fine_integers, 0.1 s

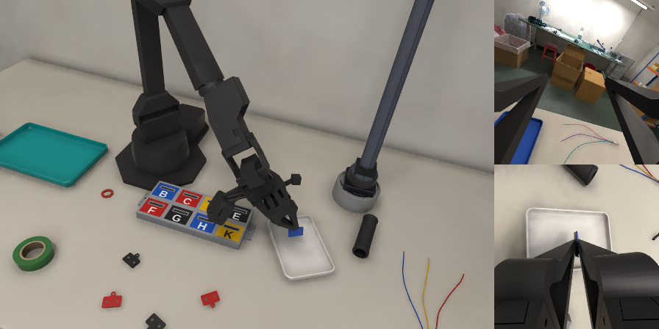R 191 -121 62, -4 59 -81, 83 47 29, 3. L 357 472 267, 99 -1 -13, 4 -94 33, 66. Camera 624 -124 565, -74 -17 -65, -30 95 9
19110,-12087,6198,-12699,-23945,-7436,281,35721,47231,26661,21767,3642,19007,6600

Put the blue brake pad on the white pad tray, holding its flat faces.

19121,-11110,5032,-12568,-24058,-7471,0,35728,47227,26686,21751,3643,19017,6600
